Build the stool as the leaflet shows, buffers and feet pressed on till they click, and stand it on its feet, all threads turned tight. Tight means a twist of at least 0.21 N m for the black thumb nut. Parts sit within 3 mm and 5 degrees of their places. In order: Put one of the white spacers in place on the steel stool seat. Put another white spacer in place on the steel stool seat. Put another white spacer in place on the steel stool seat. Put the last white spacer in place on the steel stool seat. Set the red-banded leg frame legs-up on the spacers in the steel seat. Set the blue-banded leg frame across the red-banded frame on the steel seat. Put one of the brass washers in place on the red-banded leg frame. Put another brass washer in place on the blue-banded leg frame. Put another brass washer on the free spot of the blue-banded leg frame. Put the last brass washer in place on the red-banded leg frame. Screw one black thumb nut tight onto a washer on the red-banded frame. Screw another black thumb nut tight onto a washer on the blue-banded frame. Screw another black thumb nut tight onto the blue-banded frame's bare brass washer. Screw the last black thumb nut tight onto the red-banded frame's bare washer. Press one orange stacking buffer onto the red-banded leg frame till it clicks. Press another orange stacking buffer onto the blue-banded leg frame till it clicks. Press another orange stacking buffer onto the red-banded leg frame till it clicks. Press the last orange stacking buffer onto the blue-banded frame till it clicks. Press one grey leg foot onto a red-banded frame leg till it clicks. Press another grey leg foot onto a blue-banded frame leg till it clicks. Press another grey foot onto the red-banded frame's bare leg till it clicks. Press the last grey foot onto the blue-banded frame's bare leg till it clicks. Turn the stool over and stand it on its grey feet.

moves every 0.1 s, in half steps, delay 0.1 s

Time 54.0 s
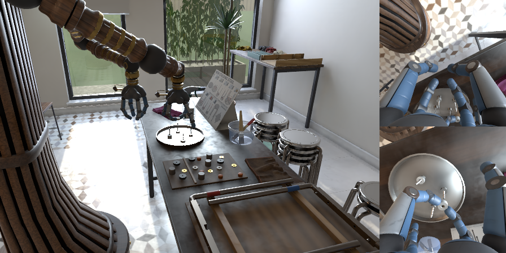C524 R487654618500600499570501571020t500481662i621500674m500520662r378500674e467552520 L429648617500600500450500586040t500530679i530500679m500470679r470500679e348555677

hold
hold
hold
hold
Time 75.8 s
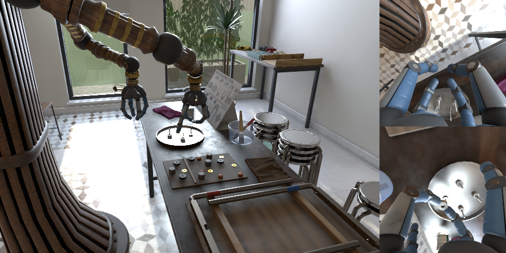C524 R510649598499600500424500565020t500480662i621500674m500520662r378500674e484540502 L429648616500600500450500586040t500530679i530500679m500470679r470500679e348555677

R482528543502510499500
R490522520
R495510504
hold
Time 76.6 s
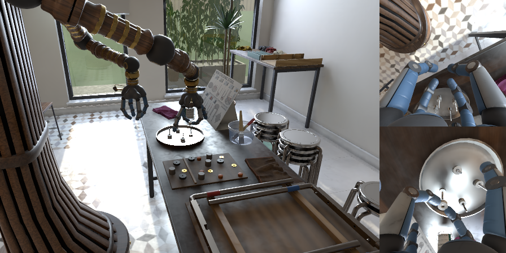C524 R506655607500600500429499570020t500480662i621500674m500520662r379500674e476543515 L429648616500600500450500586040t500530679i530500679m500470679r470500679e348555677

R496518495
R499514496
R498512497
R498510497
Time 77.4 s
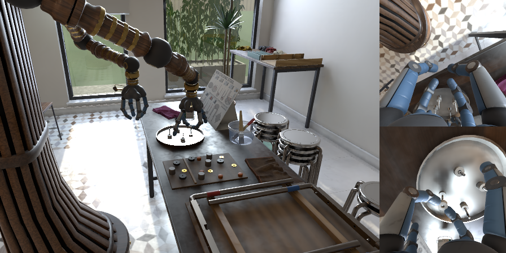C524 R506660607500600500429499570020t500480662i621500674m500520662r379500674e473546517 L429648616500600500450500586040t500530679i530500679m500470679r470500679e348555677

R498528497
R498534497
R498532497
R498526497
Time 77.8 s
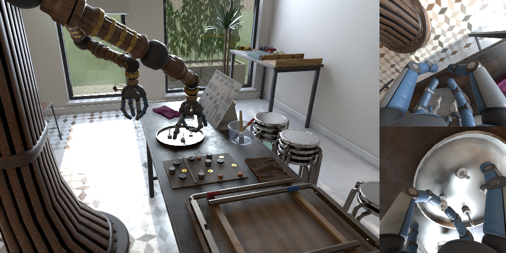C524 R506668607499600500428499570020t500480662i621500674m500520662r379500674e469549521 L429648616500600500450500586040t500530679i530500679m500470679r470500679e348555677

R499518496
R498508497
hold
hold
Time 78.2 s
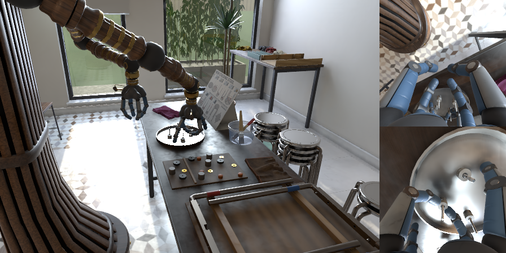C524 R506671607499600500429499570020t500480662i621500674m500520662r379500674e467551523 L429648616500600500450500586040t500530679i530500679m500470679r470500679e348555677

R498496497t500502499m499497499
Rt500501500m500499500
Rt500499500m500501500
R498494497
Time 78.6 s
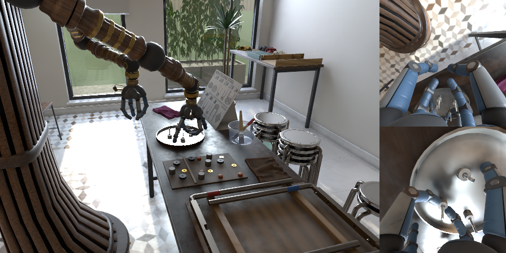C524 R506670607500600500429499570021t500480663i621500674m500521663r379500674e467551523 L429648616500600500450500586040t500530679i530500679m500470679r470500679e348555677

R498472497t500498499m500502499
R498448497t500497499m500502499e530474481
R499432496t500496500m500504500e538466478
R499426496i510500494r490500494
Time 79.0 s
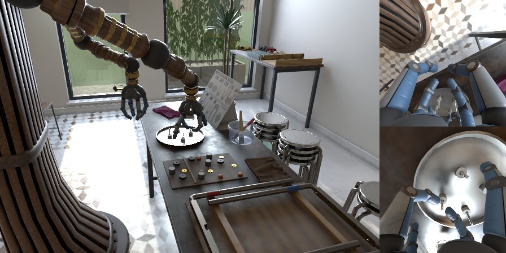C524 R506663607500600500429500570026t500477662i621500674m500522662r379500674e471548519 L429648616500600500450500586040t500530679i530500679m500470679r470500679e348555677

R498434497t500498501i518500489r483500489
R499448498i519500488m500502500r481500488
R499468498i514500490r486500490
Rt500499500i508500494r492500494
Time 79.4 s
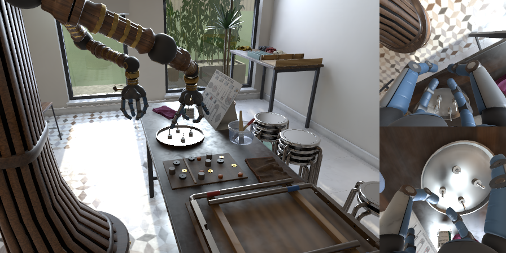C524 R506650607500600501429500570032t500474663i639500663m500526662r360500663e478542513 L429648616500600500450500586040t500530679i530500679m500470679r470500679e348555677

Ri505500496r497500497
Rr495500496
Rm500500501r497500497
Rt500490508i495500504m500510508r502500502
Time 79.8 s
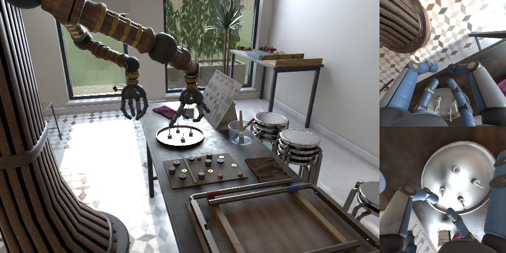C524 R506650607500600500429500570033t500474663i646500658m500526663r355500659e479541512 L429648616500600500450500586040t500530679i530500679m500470679r470500679e348555677

Rt500464518i484500512m500536518r515500511
Rt500442518i473500517m500560518r527500517
Rt500432506i471500515m500563508r530500516
Rt500453498m500549498
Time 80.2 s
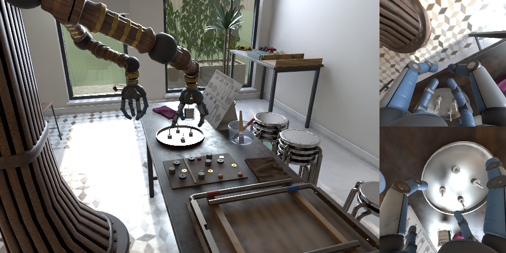C524 R506650607500600500429499570128t500425683i625500673m500573683r375500672e479541512 L429648616500600500450500586040t500530679i530500679m500470679r470500679e348555677

Rr510500504
hold
hold
R499474498t500507500i495500501m500498500r504500501 L499472498
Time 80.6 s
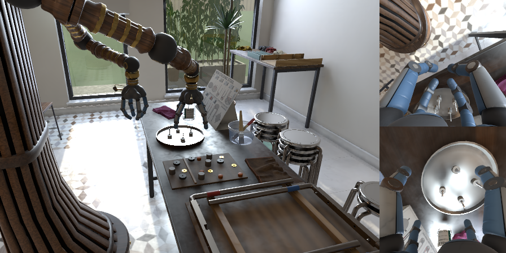C524 R506650607500600500429499570195t500390679i611500678m500609679r390500678e479541513 L429648616500600500450500586040t500530679i530500679m500470679r470500679e348555677

R499448496499502498500t500513500i490500501m500492500r509500501 L506448498
R508432480496510498500i487500500m500489499r512500500e524464482 L534444493497496502500
R518434460494518499500t500507499i488500500m500490499r511500499e530462476 L563454489492490506500
R532458435489528498500t500504499i489500499m500490499r510500499 L589472487490488507500
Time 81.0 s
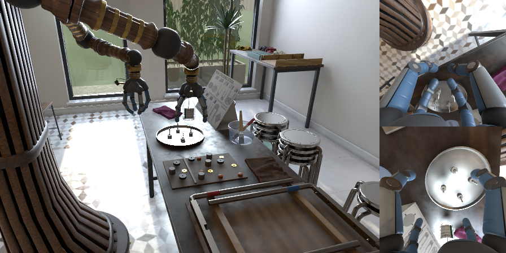C524 R507639604501600499432502574176t500403679i598500679m500599679r401500679e482537509 L434638616499600498448501585040t500530679i530500679m500470679r470500679e351553679

R544486414485540496500t500504500i488500500m500488500r511500500 L604492487489486508500
R548498406485544496500t500505500i488500500m500488500r512500500 L608500486489486508500
R547500405485544496500t500507500i487500500m500488500r512500500e512496469 L607500485487486507500
R546500406482544496500t500508500i488500500m500488500r512500500e508494477 L606498486487486507500
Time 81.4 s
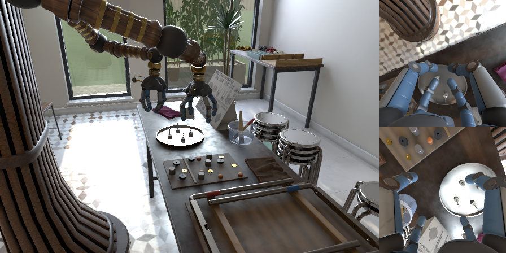C524 R519636583502599487461513591153t500411679i582500679m500583679r417500679e488533497 L461636613492599487438505578040t500530679i530500679m500470679r470500679e376559673

R546498406482544496500t500508500i488500500m500488500r512500500e506498478 L604500487489486505500
R544500407484544494500t500509500i488500500m500488500r512500500e506500478 L605500489489484505500
R546500406484544494500t500509500i488500500m500488500r512500500e504500482 L607500487489484505500
R546500406485542496500t500510500i488500500m500488500r512500500e504500485 L608500486489486505500
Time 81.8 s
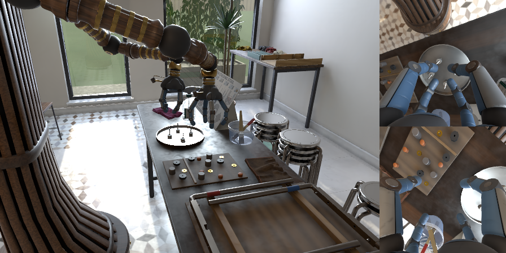C524 R528636565500597476491524597130t500420679i569500679m500570679r430500679e490533491 L481636610487597478430507571040t500530679i530500679m500470679r470500679e391560667

R547500405483542497500t500509500i488500500m500488500r512500500 L607500487489486505500
R548498406482544496500t500511500i488500500m500488500r512500500 L605500489491484504500
R545498408484542494500t500512500i488500500m500488500r512500500 L605500489491484504500e598474444
R541500414485538493500t500512500i488500500m500488500r512500500 L601500489491486504500e598468437
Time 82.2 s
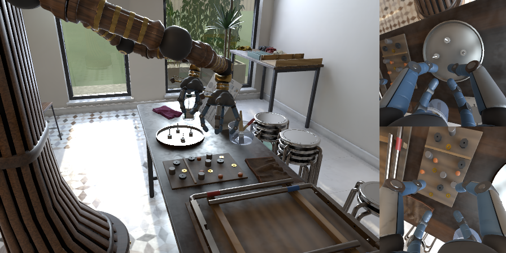C524 R539636544492593465524536590102t500433679i554500679m500556679r444500679e491533486 L506636607484593467422508562040t500530679i530500679m500470679r470500679e413557657

R539500418485536493500t500512500i488500500m500488500r512500500 L592500491492486503500e593466433
R533498432488532497500t500512500i488500500m500488500r512500500 L574500493494488502500
R523498449490524497500t500512500i488500500m500488500r512500500 L558498495496492501500
R511498470495512496500t500512500i489500500m500488500r512500500 L532498497497496500500
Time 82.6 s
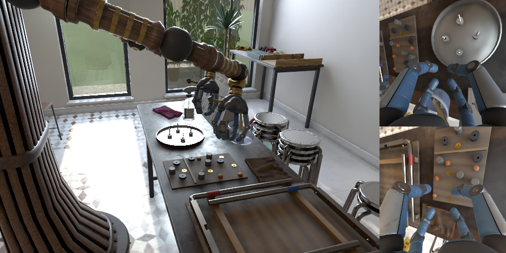C524 R548636527485590459548543577072t500449679i539500679m500541679r459500679e491534484 L525637605483590459416509554040t500530679i530500679m500470679r470500679e432550643

Rt500512500i495500500m500495500r506500500 L508496501500498497500
Rt500512500i496500500m500495500r506500500
Rt500503499i495500498m500495498r505500498
Rt500514493i476500488m500475488r525500488
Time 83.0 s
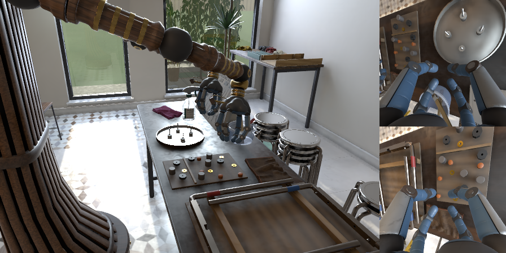C524 R549636525485590459551543575047t500465679i530500679m500531679r469500679e491534484 L528636605484589458415510552040t500530679i530500679m500470679r470500679e436548640

Rt500504500i500501500m500499500r501500500
Rt500500502r494500503
Rt500498504i512500506 L496498501
Rt500500501 L496498501
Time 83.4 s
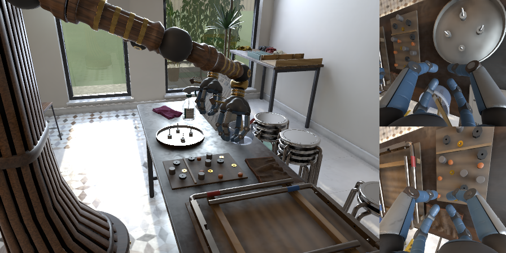C524 R549636525485590459551543575039t500469678i528500678m500527678r473500678e491534484 L528636605484590458415510552040t500530679i530500679m500470679r470500679e436548640

hold
hold
hold
B501494500
B502486500
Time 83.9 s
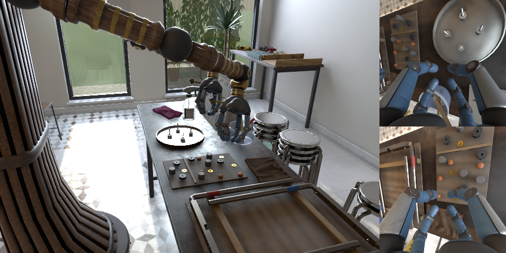C524 R549636525485590459551543575041t500470679i530500679m500530679r470500679e491534484 L528636605484590458415510552040t500530679i530500679m500470679r470500679e436548640

B504477500
B505470500
B506462500
B507456500
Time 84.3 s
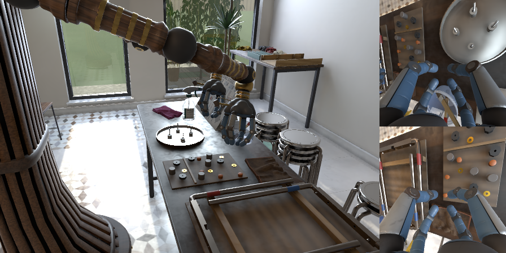C524 R555636512485590458551543575041t500470679i530500679m500530679r470500679e497534471 L533637592484589458415510552040t500530679i530500679m500470679r470500679e442548627

B508450500
B508445500
B509441500
B510437500
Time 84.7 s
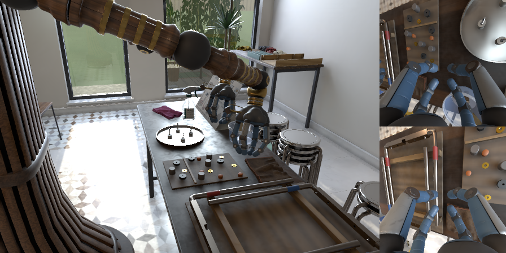C524 R563636493485590458551543575041t500470679i530500679m500530679r470500679e504534455 L542637573484589458415510552040t500530679i530500679m500470679r470500679e449548611

B510434500
B510433500
B510433500
B510433500
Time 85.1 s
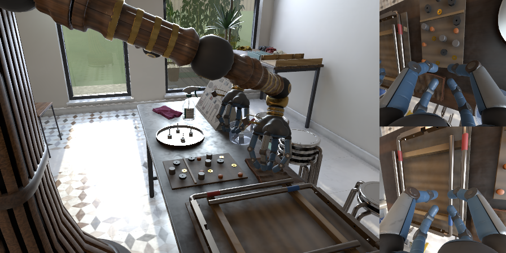C524 R575636466485590459551543575041t500470679i530500679m500530679r470500679e516534428 L554636546484590458415510552040t500530679i530500679m500470679r470500679e461548584

B510434500
B510436500
B510440500
B509445500
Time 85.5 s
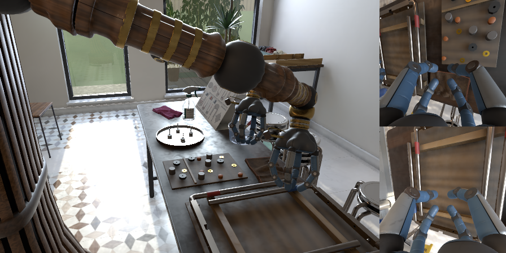C524 R589636435485590459551543575041t500470679i530500679m500530679r470500679e531534394 L567636515484590459415509552040t500530679i530500679m500470679r470500679e476548550

B508450500
B507455500
B506462500
B504469500
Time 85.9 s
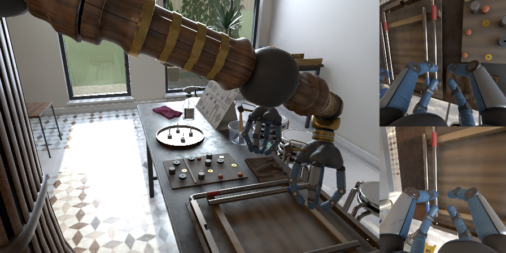C524 R597636416485590459551543575041t500470679i530500679m500530679r470500679e540534375 L576636497484590459415509552040t500530679i530500679m500470679r470500679e484548532

B503477500
B503485500
B502493500
R497496502498500501500
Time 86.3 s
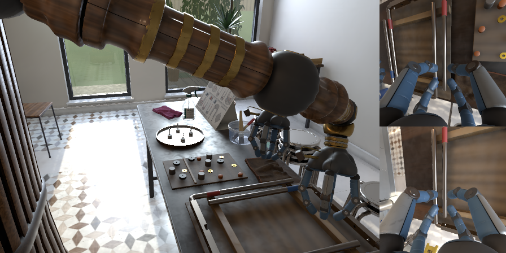C524 R600636410485590459551543575041t500470679i530500679m500530679r470500679e542534369 L579636490484590459415509552040t500530679i530500679m500470679r470500679e487548525

R497496502
hold
R496498498
hold
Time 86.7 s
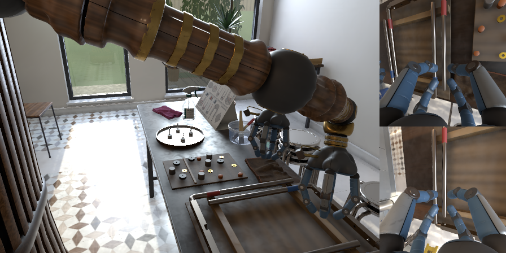C524 R600636411484589458550544575041t500470679i530500679m500530679r470500679e542534370 L579636491484590458415510552040t500530679i530500679m500470679r470500679e488548525

hold
hold
hold
hold
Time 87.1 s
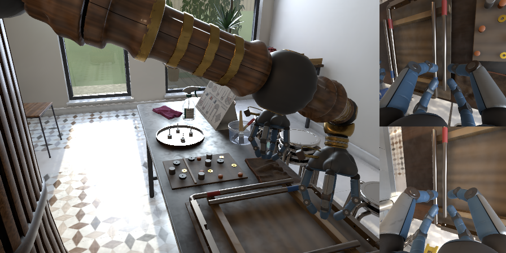C524 R600636410484589458550544575041t500470679i530500679m500530679r470500679e542534370 L579637490484590458415509552040t500530679i530500679m500470679r470500679e488548525

R494516492 L493516493
R492536486 L489536485
R491550484 L489548481
R491552484 L492550481500498500500
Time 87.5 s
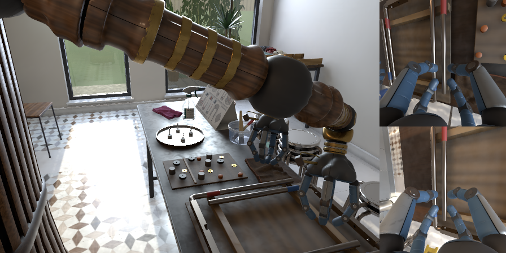C524 R600642409484589458550544574041t500470679i530500679m500530679r470500679e541536371 L578642488484589458415510553040t500530679i530500679m500470679r470500679e488550523

R490552483 L489550481
R489548481500498497500 L488548484
R490542483 L488542484
R491536484 L490536483
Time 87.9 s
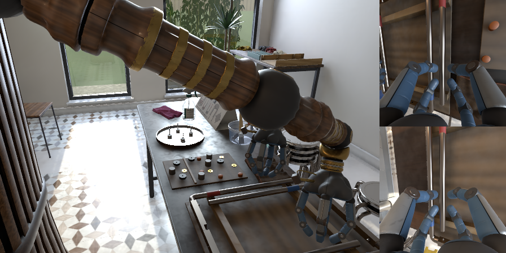C524 R598655405485590458550544575041t500470679i530500679m500530679r470500679e537544373 L576655484484589458415509552040t500530679i530500679m500470679r470500679e488555516

R492530486 L492530486
R489526485 L491526484
R489524485 L492522486
R492520486 L492520489
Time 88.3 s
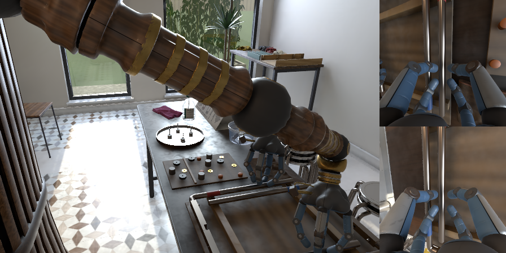C524 R597662402485590458550543575041t500470679i530500679m500530679r470500679e535547375 L575662481484589458415509552040t500530679i530500679m500470679r470500679e489557511

R494510492 L493510490
R495500496 L495502496
hold
hold
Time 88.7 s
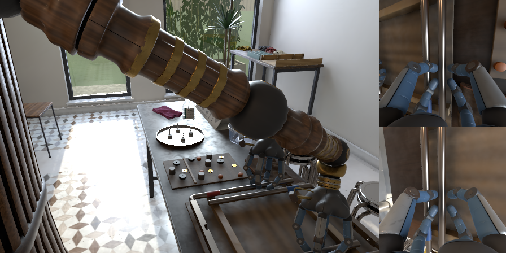C524 R597664401485590458550543575041t500470679i530500679m500530679r470500679e534548375 L575664480484589458415509552040t500530679i530500679m500470679r470500679e489558510

hold
hold
R493496497 L494494499
R492494496
R492494496
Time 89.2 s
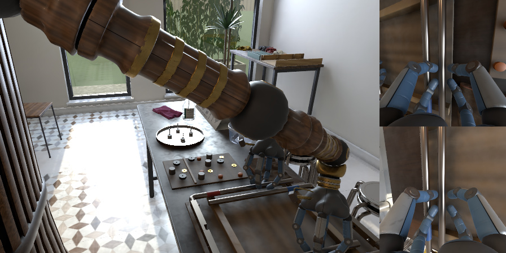C524 R597663401485590458550543575041t500470679i530500679m500530679r470500679e535548374 L575663481484589458415509552040t500530679i530500679m500470679r470500679e489558511

L495496496
hold
hold
Rt500506500i494500500m500495500r505500500 L496496498t500494500i495500500m500505500r505500500
Rt500511500i490500500m500490500r511500500 L496494498t500489500
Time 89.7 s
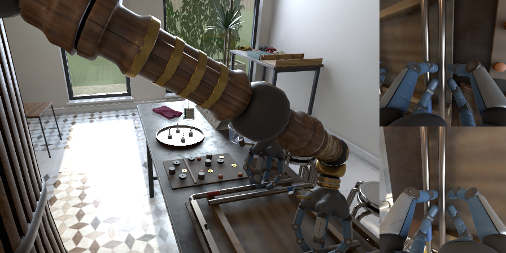C524 R597663401485590458550543575040t500470679i530500679m500530679r470500679e535548373 L574663480484589458415509552040t500530679i530500679m500470679r470500679e489558511

Rt500503499i495500498m500496499r504500499 Lt500495500i494500500m500506500r506500500
Rt500502498i496500497m500497498r504500497 L497498500i494500500m500506500r506500500
Rt500501497m500497497 Li499500499m500501499r506500499
Rt500501499i500499500m500499499r501501499 L496498498t500494497i495501497m499505497r504499497
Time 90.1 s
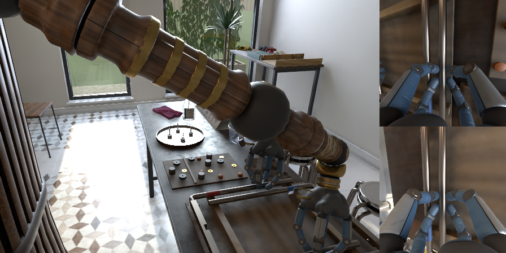C524 R597663401485590458550543575031t500474678i524500678m500525678r475499678e535548373 L575663480484589458415509552029t500525680i525499680m501475680r476501680e489558511

Lt500493498i495501497r504499497
hold
R494492499m499500499 L496492498i495502498
R494476499500506503500 L496476498500504500500m498506498e516484498
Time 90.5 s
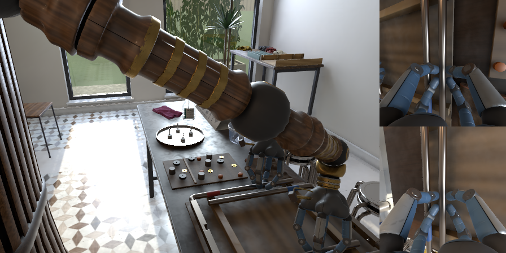C524 R597663401485590458550543575031t500474678i524500678m500525678r474499678e535548373 L575663480484589458415509552027t500523679i524499679m501475679r477501679e489558511

R495456496501510504500e513480508 L495456496500510503500t500495497i494503497m498506497
R492444496502512506500t500502499i498500499m499498500r503501499e518472487 L490444497502512506500r504498498
R488440494506514508500i497500498e517476476 L488440494506512508500i496503498
R487438492510512510500m500496499r504501498e514478465 L488436494509512509500r505497497
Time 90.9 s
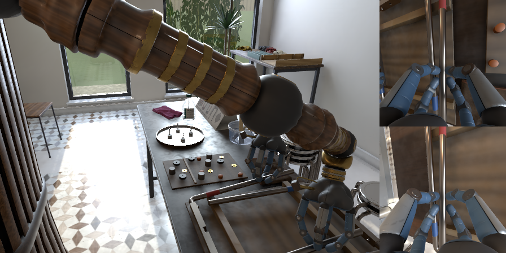C524 R595654401479589460554545571030t500476677i524500678m500525677r474499678e538544369 L573654480479589461419506558024t500521678i522500678m501477678r477501679e490555514

R489436491513510511500t500501500i498500499e515478459 L490434493510510510500
R491448494511506509500 L491446494510506510500t500499500i498498499r506497497
R495472496 L493472497t500499500m499505498r505499498
hold
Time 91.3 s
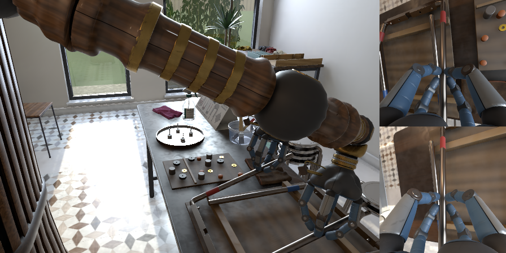C524 R594642400471591469556542572027t500477677i521500676m501524677r476498677e542539356 L572642479471590469422497563021t500518677i519501676m501477678r476501678e492549517

L497498502500500500500
hold
L497496500
R496496498 L496494498
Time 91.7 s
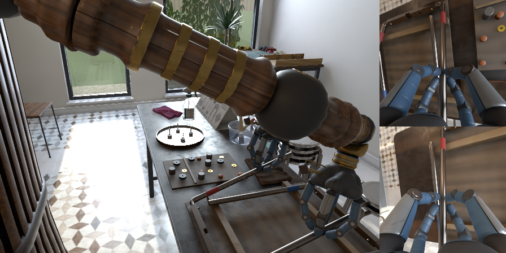C524 R594642400471590469555543572027t500477677i521500676m501524677r476499677e542539356 L572642479471590469422496563020t500517677i519500676m502478678r477502678e492549517

R495480496504502502500 L493478497504502502500
R494456495507504507500 L492456496507504507500
R490436493510504510500 L488436494511502509500
R481426491513502511500 L481426491513502511500
